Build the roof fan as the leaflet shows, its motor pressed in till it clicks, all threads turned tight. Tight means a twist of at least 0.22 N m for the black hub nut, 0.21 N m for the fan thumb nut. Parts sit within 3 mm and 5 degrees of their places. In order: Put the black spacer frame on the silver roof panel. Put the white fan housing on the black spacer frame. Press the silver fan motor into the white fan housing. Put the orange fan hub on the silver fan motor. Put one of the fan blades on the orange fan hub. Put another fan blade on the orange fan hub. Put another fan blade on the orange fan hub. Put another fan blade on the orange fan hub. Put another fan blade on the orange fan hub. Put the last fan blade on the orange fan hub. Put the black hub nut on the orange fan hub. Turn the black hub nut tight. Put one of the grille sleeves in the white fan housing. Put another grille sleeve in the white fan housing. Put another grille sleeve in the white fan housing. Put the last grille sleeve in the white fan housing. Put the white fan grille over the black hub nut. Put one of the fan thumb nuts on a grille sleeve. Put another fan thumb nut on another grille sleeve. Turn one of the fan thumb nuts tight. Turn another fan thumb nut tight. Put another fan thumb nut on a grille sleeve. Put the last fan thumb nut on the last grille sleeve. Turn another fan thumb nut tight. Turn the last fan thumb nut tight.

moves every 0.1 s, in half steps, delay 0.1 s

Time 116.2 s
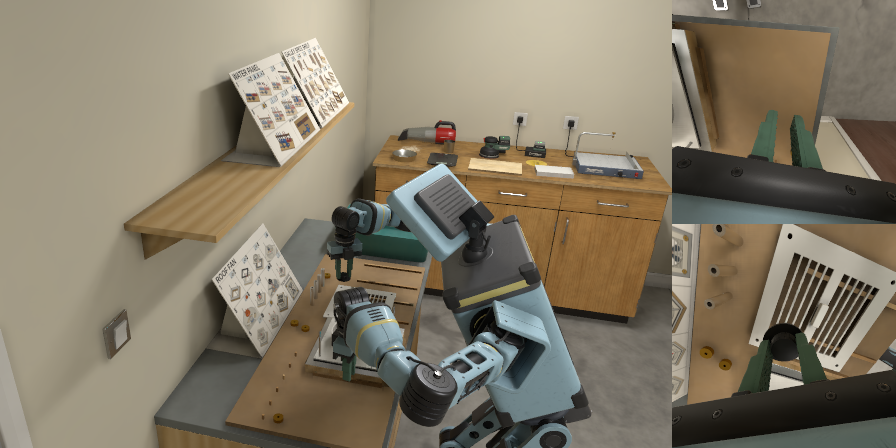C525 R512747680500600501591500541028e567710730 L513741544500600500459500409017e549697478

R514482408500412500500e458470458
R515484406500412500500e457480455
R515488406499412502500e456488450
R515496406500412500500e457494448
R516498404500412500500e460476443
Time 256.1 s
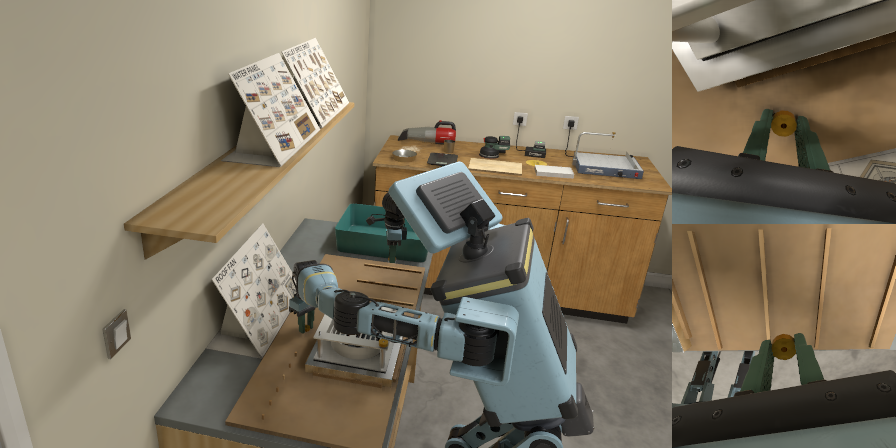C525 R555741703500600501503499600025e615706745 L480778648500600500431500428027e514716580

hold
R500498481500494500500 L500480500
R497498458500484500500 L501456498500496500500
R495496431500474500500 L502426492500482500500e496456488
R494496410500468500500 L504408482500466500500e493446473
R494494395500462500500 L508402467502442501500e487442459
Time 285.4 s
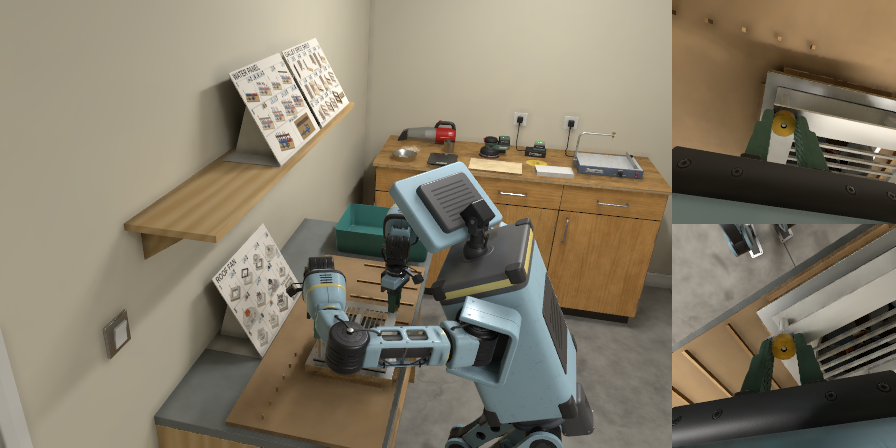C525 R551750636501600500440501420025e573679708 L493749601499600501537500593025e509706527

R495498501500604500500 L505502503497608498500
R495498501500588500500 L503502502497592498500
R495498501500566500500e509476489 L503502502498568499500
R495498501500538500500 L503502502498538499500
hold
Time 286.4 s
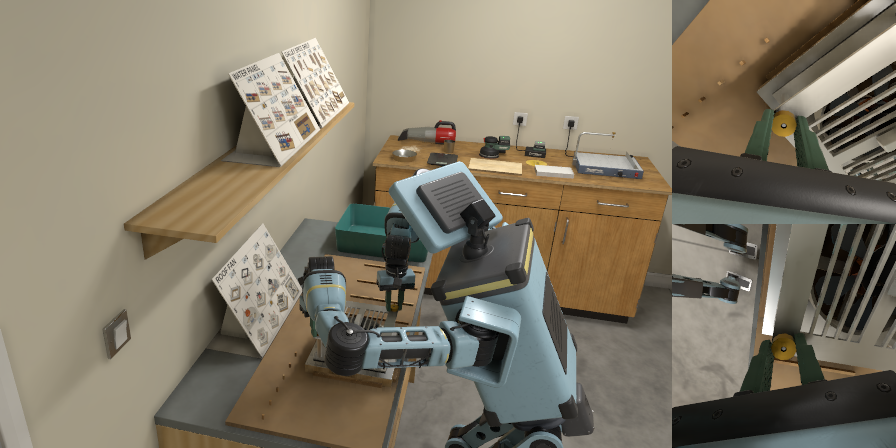C525 R551750636500600500403500477033e575672705 L493749602500600501589500546032e509707528

R499502502500402500500e489528510 L500500500500400500500
R500502500499392502500 L500498500500392500500
R503500499499392502500 L501498498500392500500e501492498
R502500501502392501500 L500500500502392501500
R500500500502390501500e490526505 L500500500502392501500e501490498
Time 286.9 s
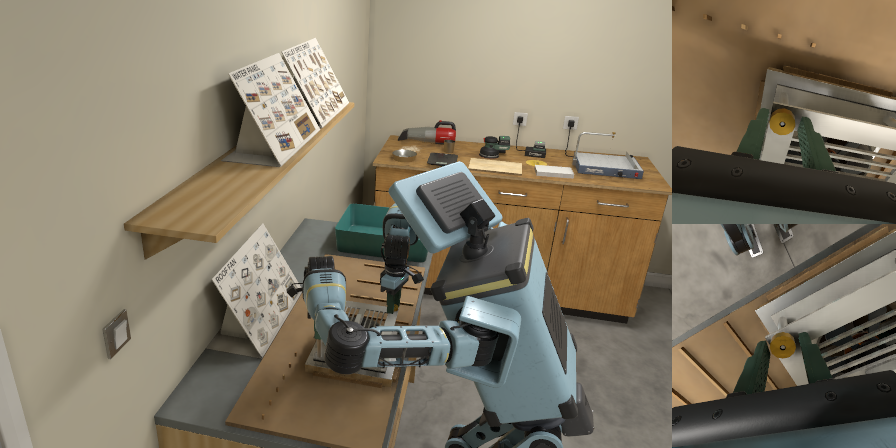C525 R550749636501600500460500408035e573680708 L493749602500600500516500599035e509706528

R500500500500392500500 L500500500500392500500
R500502500500392500500e493524507 L500500500500392500500
R500502500499392502500 L500500500500392500500
R501500498499392502500 L498500499502392501500e502490497
R502500501500392500500 L498500499501392503500
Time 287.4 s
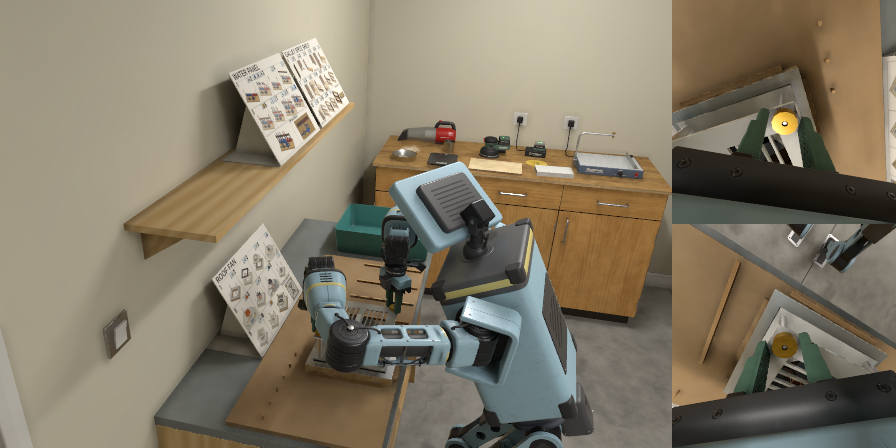C525 R550750636500600500556500417035e570687710 L493749602500600500425500566035e509704528

R500500500500390500500e493522503 L500500500500392500500
R500502500499390502500 L502500501500392500500
R500500500499392502500 L500500500502392501500e502490497
R500502500500392500500e496516500 L500500500502392501500
R500500500499392502500 L500498500500392500500
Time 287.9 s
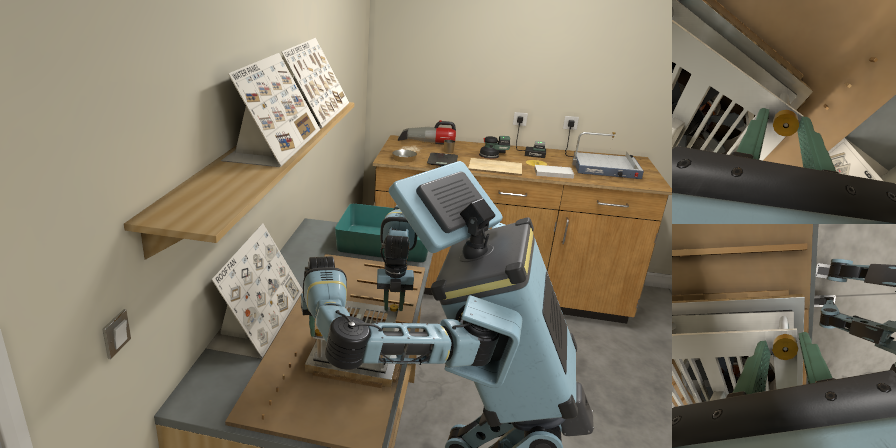C525 R550750636501600500600499504035e568694711 L493749602500600500404500472035e509702527

R501500498499392502500 L500500500500392500500
R500500500499392502500 L500500500502392501500e502488501
R500500500499390502500 L500500500502392501500
R500500500499390502500e497514501 L500498500502392501500
R502502501500392500500 L500502500502392501500
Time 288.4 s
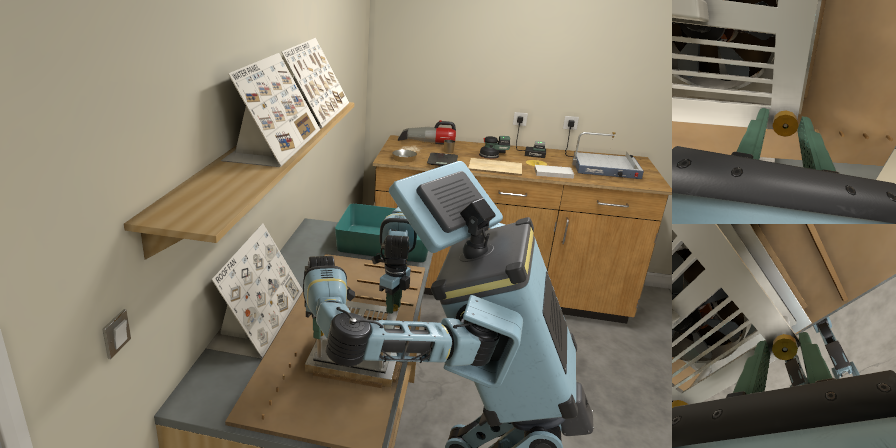C525 R550749636501600500549500587035e567699711 L493749602500600500472500404035e510699527

R500500500499392502500 L500500500502392501500e501488498
R500500500499392502500 L500500500500392500500
R500500500499392502500e497514498 L500498500500394500500
R500500500499392502500 L500500500502412501500
R500502500499394502500 L500500500502434501500e503490495
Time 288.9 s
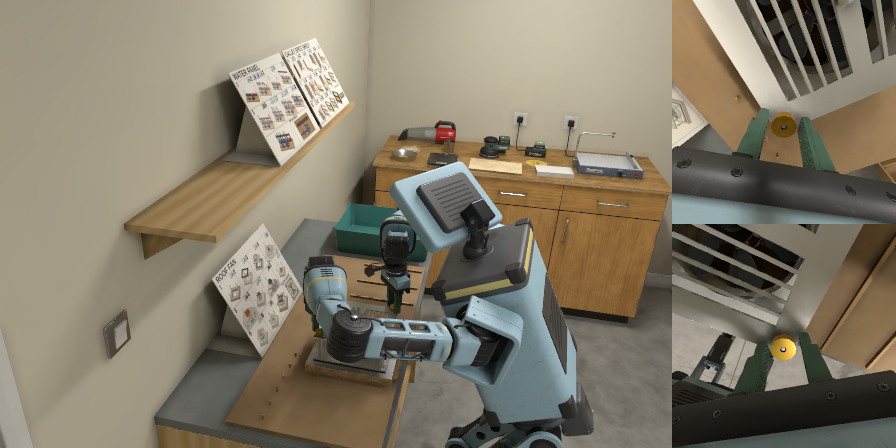C525 R550749636501600500453500588035e566704711 L493749602500600500565500424035e510698528

R501502498500412500500 L500500500500464500500
R500500500500434500500 L500498500500488500500
R500500500500464500500 L500502500
R500500500500488500500
hold
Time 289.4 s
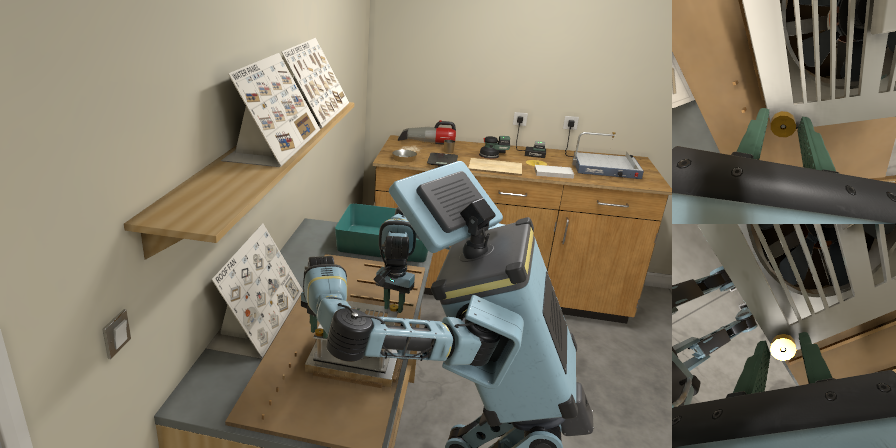C525 R550750636501600500411501546035e565707710 L493749602500600500580500440035e510696527

R500500500
R500500500500504500465 L500500500500504500465
R500500500500526500500 L500500500500522500500
R500500500500552500500 L500500500500544500500
R499500502500578500500e503484502 L500500500500570500500
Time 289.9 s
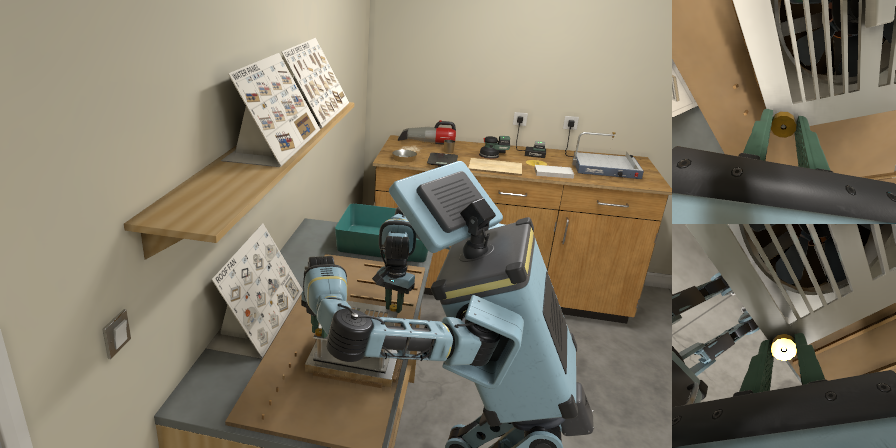C525 R550750636501600500418501557026e565707710 L493749602500600500573500432027e510697527

R499500502500598500500 L500500500498588499500
R499500502501610498500 L500500500498596499500e497502501
R499500502501612498500 L500500500498596499500
R500500500501610498500e504476500 L499500502498596499500
R500500500501610498500 L499500502498598499500
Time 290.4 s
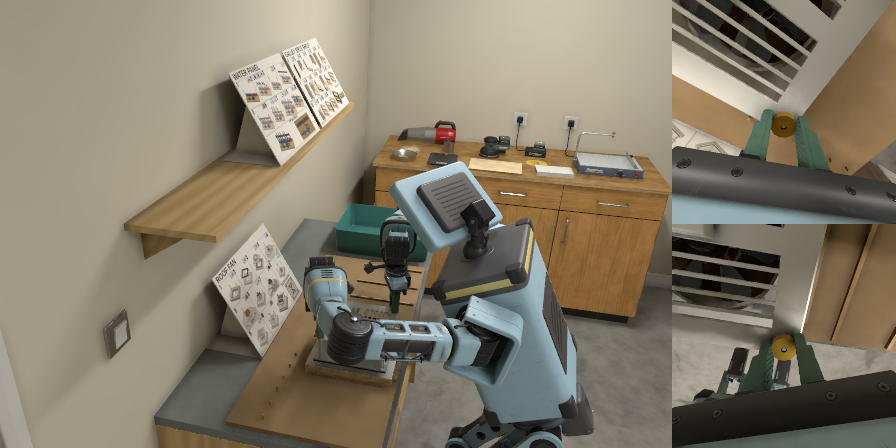C525 R550750636500600500497501600025e566703711 L493749601500600500499500400027e510698527

R500500500501612498500 L499500502498598499500
R500500500502610497500 L499500502498596499500
R500500500502610497500e501476494 L500502504498598499500
R498498499501610498500 L500502504500594500500e499502502
R497498501501610498500 L500502504500578500500
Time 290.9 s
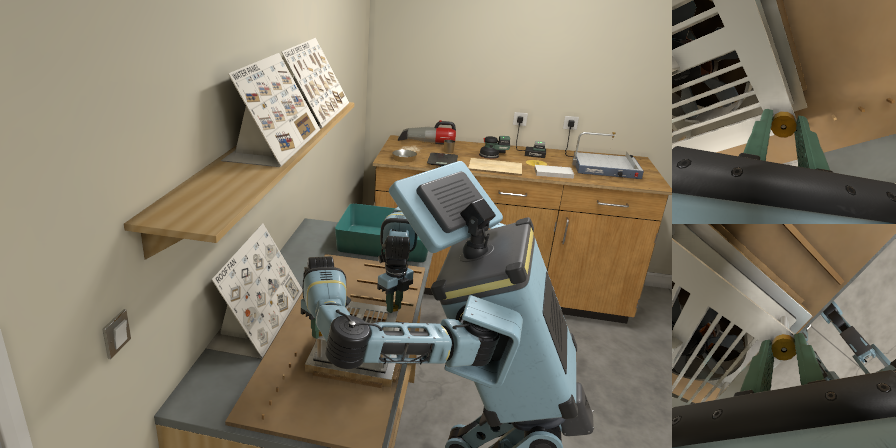C525 R551750636500600500584500555025e568698711 L493749601501600500421500439027e509701527

R497498501501606498500 L501502505500560500500
R497498501501586498500e504480498 L501502505500550500500
R497498501501564498500 L501502505500548500500
R497498501501554498500 L501502505500550500500
R497498501501552498500 L503502507501550498500
